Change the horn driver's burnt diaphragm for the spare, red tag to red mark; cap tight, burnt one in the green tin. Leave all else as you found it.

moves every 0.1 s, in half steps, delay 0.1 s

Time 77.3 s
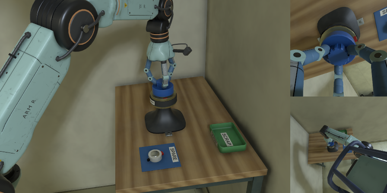C530 R507599454500600500424500436036t500473647i522513646m478513647e457525384

R500498500502564501500t500496500i503503500m497501500
R500500500499596502500t500497500
R500502500499612502500i502501500
R500502500501614502500m498501500
R500500500501614502500i501500500
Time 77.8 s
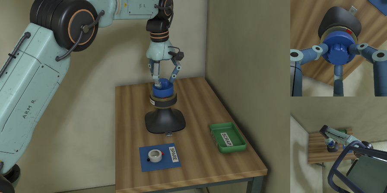C530 R507599454501600500400501497044t500469647i525515646m474514647e457525384

R500500500501612502500m499501500
R500502500501614502500
R500500500501614502500
R500500500501614502500
R500500500501614502500
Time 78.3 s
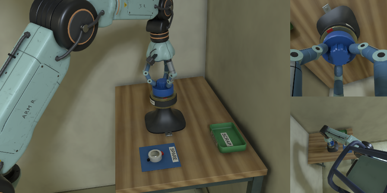C530 R507599454501600500448500585046t500469647i526515646m473515647e457525384

R500500500501614502500
R500500500501614504500
R500502500501614504500
R500502500501614502500
R500500500499616502500
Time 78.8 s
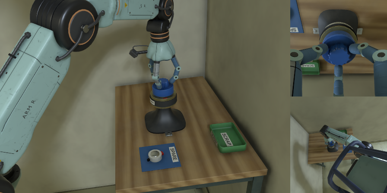C530 R507599454500600500549500587046t500469647i526515646m473515647e457525384

R500500500499614502500
R500502500501612502500
R500500500501614502500
R500498500501616502500
R500500500501608502500
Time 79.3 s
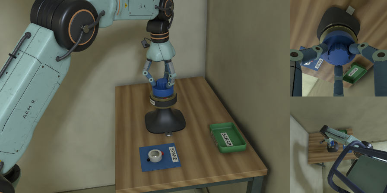C530 R507599454500600500600500499046t500469647i526515646m473515647e457526384

R500500500502592501500
R500500500500570500500
R500500500500540500500
hold
hold
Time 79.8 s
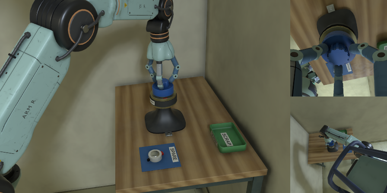C530 R507599454501600500574500433046t500469647i526515646m473515647e457525384

hold
Rt500505500i497498501m505497500
hold
Rt500505500i496498500m505497500
Rt500500499i495497500m505497500
Rt500502499i498499499m502499499
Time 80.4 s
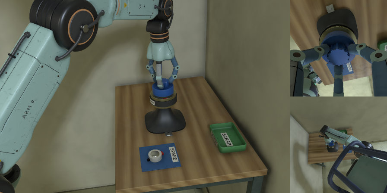C530 R507599454501600500574500432038t500472647i523514647m477513647e457525384

Rt500507498i493496497m508496497
Rt500513496i487492494m514493494
Rt500515495i483490492m517490492
R500500500500488500500
R500500500500468500500t500512495i486492493m514491493
R500500500498440499500t500509496i489493495m512493494
R500498500499410498500
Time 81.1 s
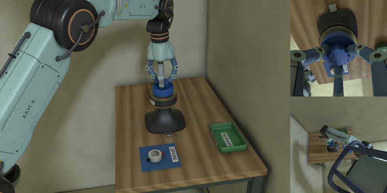C530 R507599454500600500584500445035t500474646i522513646m478512647e457525384

R500498500499394498500t500510497m512494495
R499498498499390498500i489492495m513493494
R499498498499388498500t500512496i487491494m515492493
R501498498501388498500t500513495i485489493m516491492
R501498498499386498500i484489492m517490492
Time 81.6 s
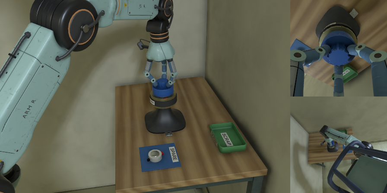C530 R507599454501600500592499540035t500474646i522514647m478513647e457525384

R501498498499388498500
R500496500499390498500
R501496498499390498500
R501496498499388498500
R501496498499388498500
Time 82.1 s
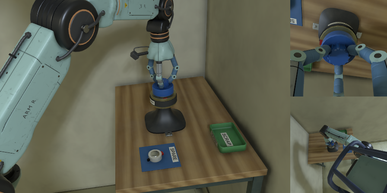C530 R507599454500600500512500599035t500475646i522514646m478513647e457526384

R501496498501386498500
R501496498501388498500
R501496498499388496500
R501496498499388496500
R501494498501388498500i486487492m518489490
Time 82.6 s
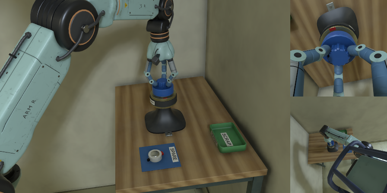C530 R507599454500600500419500559035t500475646i521514646m478513647e457526384

R501494498501388498500
R501494498499388498500
R501494498499386496500
R501494498501400498500i487488493m519491491
R501494498501418498500
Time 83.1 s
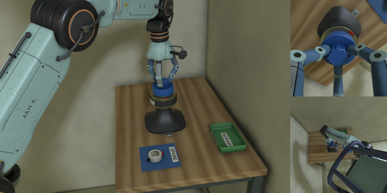C530 R507598454500600500408500461035t500474646i522513646m478512646e457526384

R499500502501448498500
R499500502500476500500
Rt500511496i487491495m514492494
R500500500500500500500t500509497i490493496m511493495
hold
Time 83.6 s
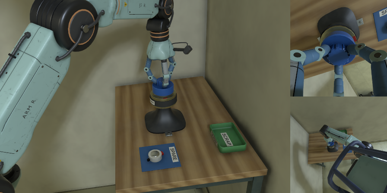C530 R507598454500600500425500434035t500474646i523512646m479512646e457525384

R500490500
R500474500i489493495
R495458505
R484444512
R463446529500496500500
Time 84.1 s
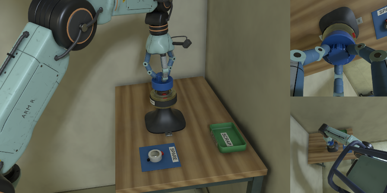C530 R506592455500600500425500434035t500474647i523512646m479512646e457525384

R436464551500492500500t500511496i488492495m513492494
R418494562500490500500t500513495i486491494m514491493
R413522567500488500500t500514494i484491493m516490492
R418548564500488500500
R428572559500490500500
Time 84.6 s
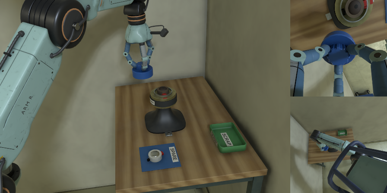C530 R488589470501600500431501428034t500474646i522512646m479512646e450526391

R441590548499488502500t500511496i487492494m513492494
R455602535501488502500t500513495i485491493m515491493
R468608524502490501500i484490493m516490492
R479612515502490501500
R489600509
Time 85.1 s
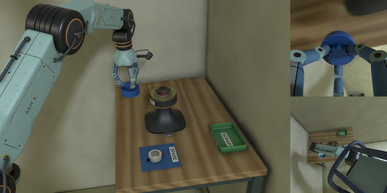C530 R475615480500600500439500421034t500474646i522512646m479512646e446533400

R497574503500498500500
R500552500
R500530500
R500518500t500509497i489493496m511493496
R500506500
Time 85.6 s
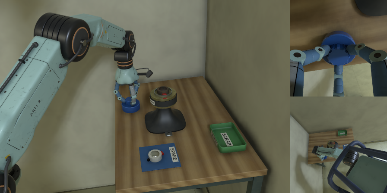C530 R474631481500600500440500420034t500474646i522512646m479512646e447539404

Rt500510496i489493495m512492494
Rt500512495i487492494m514491493
Rt500513495i486491493m516491492
R500502500t500507498i493495498m508495497
Rt500500501i500500501m500500501
Rt500498500i502501500m498501500
Rt500497500i503502500m497502500
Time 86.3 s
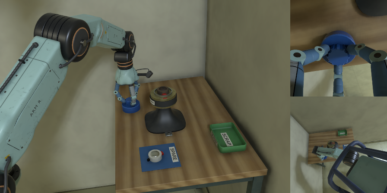C530 R474631481500600500440500420037t500472647i523513647m477512647e447539405

hold
hold
hold
hold
R500490500
R500474500
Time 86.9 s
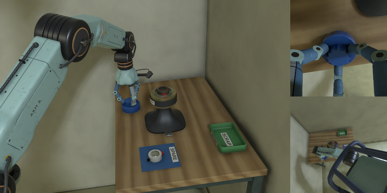C530 R474632481500600500440500420042t500470647i525514646m475513647e447539405

R501450498500502500500m499501500
R503426497500508500500i501501500
R510404494500520500500m499501500
R518392486500534500500
R532392476500542500500m500501500
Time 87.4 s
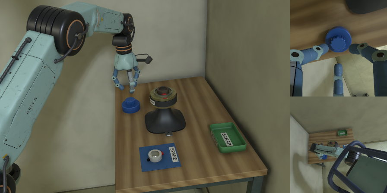C530 R476613480501600500432500427044t500470647i526515646m474514647e446534401

R546398463499546502500
R559414452499548502500
R574430442499548502500
R585456434500546500500
R593482428500546500500
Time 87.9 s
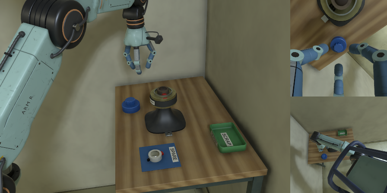C530 R491589468500600501407500463044t500470647i526515646m474515647e450527392

R582508436500540500500
R561530453500528500500
R537538471498516499500
R516528488
R505518497
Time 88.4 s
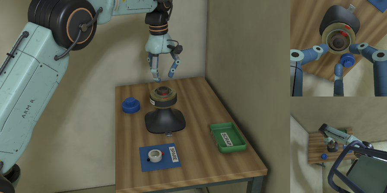C530 R507594454500600500401500489044t500470647i526515646m474515647e457525384

R500508500500500500500
R500502500
hold
hold
R500514500
R500526500500502500500
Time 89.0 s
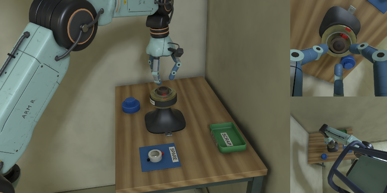C530 R507596454500600500401500489044t500470647i526515646m474515647e457525384

R499534502
R499536502500502500500
R500532500
R500522500
R500514500
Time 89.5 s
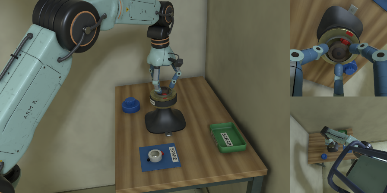C530 R507604454500600500400500490044t500470647i526515646m474515647e458526385

R500508500
hold
hold
Rt500506500i497498500m505497500
hold
Rt500506500i496498501m505497500
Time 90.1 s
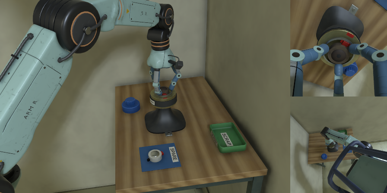C530 R507606454500600500400500490040t500472647i525515646m476514647e458527385

Rt500502499i498499500m503498499
Rt500506497i494496497m507496496
Rt500509496i490494495m511493495
R500492500t500510496i489494495m512493495
R500476500
R508460494
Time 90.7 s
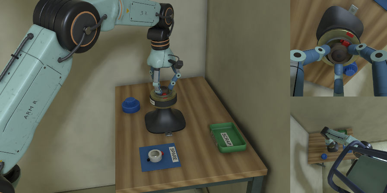C530 R507604454500600500400500490037t500474646i523514646m477513646e458527385

R521450485
R543452471
R569464453
R587482439
R595498433
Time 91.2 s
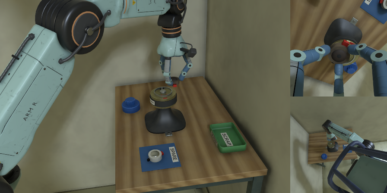C530 R519593446500600500400500491037t500474646i523514646m477514646e461526382

R597512434499502498500
R595526435
R587542439
R582558444
R572574451500502500500
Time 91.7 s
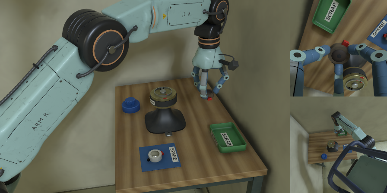C530 R543600429500600500400500491037t500474646i523514646m477514646e472534377

R559588460
R540586474
R521576485
R508556494
R502532499
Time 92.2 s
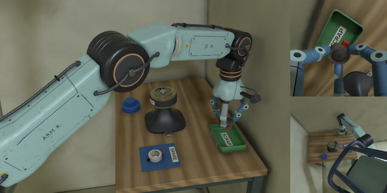C530 R554621421499600500400499492037t500474646i523514646m477514646e482545375

R500516500
hold
hold
R500500500
hold
R498508499
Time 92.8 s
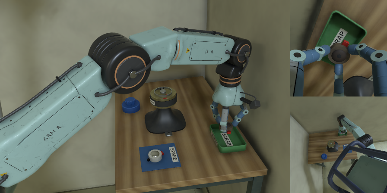C530 R555625420500600500400500492037t500474646i523514646m477514646e482546376

R496520499501502498500
R494534498
R496540499
R498540499
R498532499
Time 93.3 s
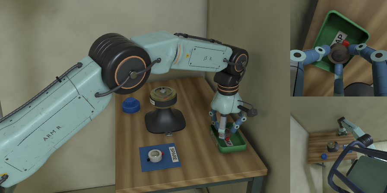C530 R554632420501600500400501493037t500474646i523514646m477514646e483546375

R500520500
R500510500
R500506500
hold
hold
Rt500506498i492495497m509495497
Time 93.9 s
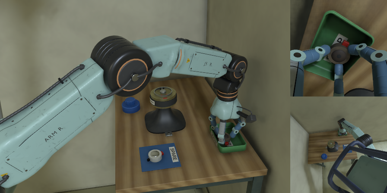C530 R554636420501600500400501493038t500473646i524514646m477514647e483548376

R500502500t500502499i497498499m503498499
Rt500499500i501501500m499501500
Rt500497500i502501500m498501500
Rt500498500i502501500m498501500
hold
R500498500
R500482500
R498464499500502500500
R492446498503512497500t500499500
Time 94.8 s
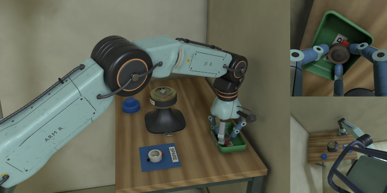C530 R554635420501600500400501493043t500471646i526515646m474515647e483547376

R485438496506528493500
R470444490514558487500
R460458487523588484500
R452468485531600486500
R452478485536602489500
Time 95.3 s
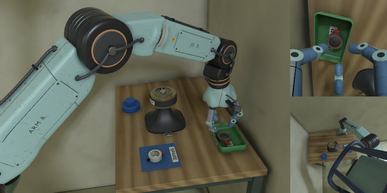C530 R548621419512599508406509534044t500470647i526515646m474515647e473529369

R452484485541602495500
R450488484546602500500
R450490484546602507500
R450492486544600514500
R450494486542598522500
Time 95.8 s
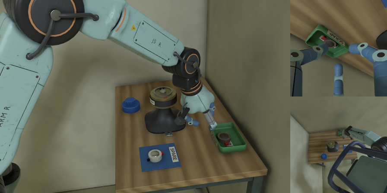C530 R536617415533592522475486596044t500470647i526515646m474515647e458512357

R450496486541600526500
R452498487540598530500
R452500487539600532500
R454502487535598532500
R454504487532598534500
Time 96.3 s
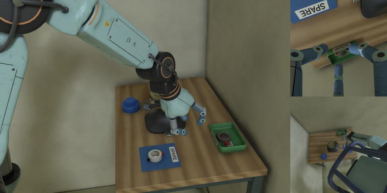C530 R522616411535590524564458565044t500470647i526515646m474515647e449506352

R454504487525600538500
R454506487520600541500
R456510488513602543500
R458512488507600541500
R459514491499600539500
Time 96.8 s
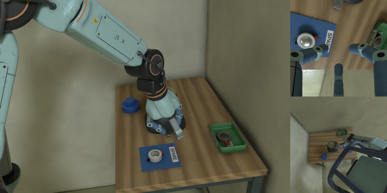C530 R509618408523596515595481475044t500470647i526515646m474515647e446504351

R459520491497598534500
R461528489494580528500
R467530491493556519500
R481526495495530511500
R490520497496512505500
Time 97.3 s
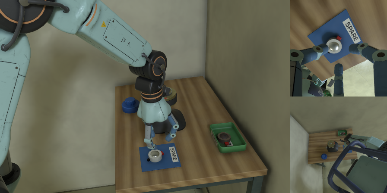C530 R498623405503600501552500415044t500470647i526515646m474515647e449507355

R496512499499504502500
R500504500
hold
hold
R498510501t500496500i503502500m497502500
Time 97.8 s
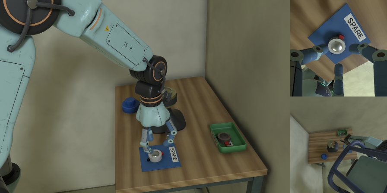C530 R497626404500600500547500412044t500470647i526515646m474515647e451508357

R496522501
R496532501
R496536501
R496534501m499500500
R498524499
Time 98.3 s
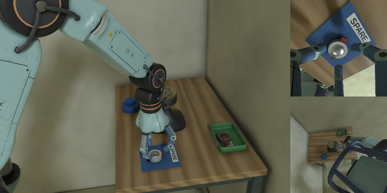C530 R496632405500600500547500412051t500466647i529517646m472517647e453510359

R500516500
R500508500
hold
hold
hold
Rt500505500i497498500m505497500
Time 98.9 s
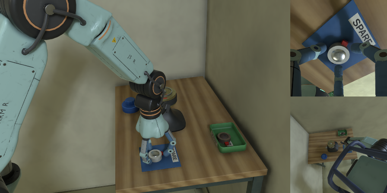C530 R496636405500600500547500412051t500466647i529517646m471517647e455511361

hold
Rt500505500i497498500
Rt500505500i497498500m505497500
Rt500505500i497498500m505497500
Rt500502500i497498501m505497500
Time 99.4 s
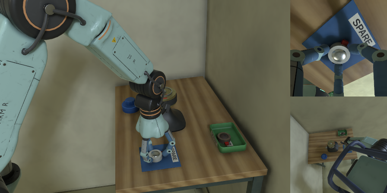C530 R496636405500600500547500412040t500473647i525515646m477513647e455511361

Rt500502499i498499499m503498498
Rt500505498i494497498m507496497
Rt500509497i489494496m511494495
Rt500509497i489494496m511493495
R500490500
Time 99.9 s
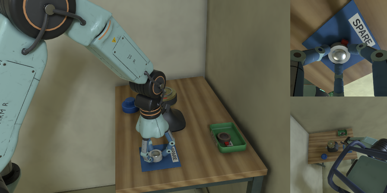C530 R496636405500600500547500412037t500474646i524514646m478513647e455511361

R500474500500498500500t500507497i491496496m509494496
R499450502500478500500t500506498i493497497m507495497
R500432506498446499500
R503424511498416499500
R504430514498398499500i492496497
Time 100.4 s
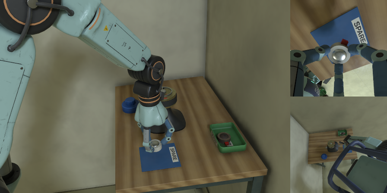C530 R496624405501600500569499428037t500474646i524514646m478513646e450508357

R505438518498390499500t500508497i491495497m509494496
R504444522500390500500i490494496m510493495
R505448526500390500500
R508448531499388498500m510493496
R508452538499390498500i489495496
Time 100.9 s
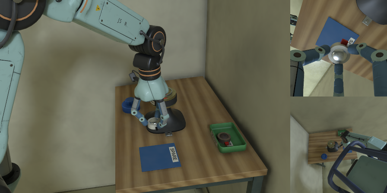C530 R497608411500600500598500521036t500474646i524513646m479513646e446505354

R507456541500388500500
R509460544500386500500
R510466546499388498500
R513470551499388498500
R512474555501390498500
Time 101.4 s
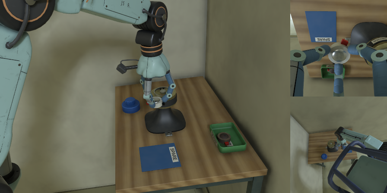C530 R500597423500600499531501595037t500474646i524514646m478513646e447507359

R511478557501388498500
R511484557501386498500
R513490558501388498500
R513496558501390498500
R512502561501388498500
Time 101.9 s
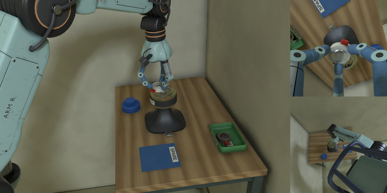C530 R504592438500600500434500575037t500474646i524514646m478513646e452513369

R512510561501390498500
R513522558501404498500
R511536549501428498500
R507538535501456498500
R504530516501482498500
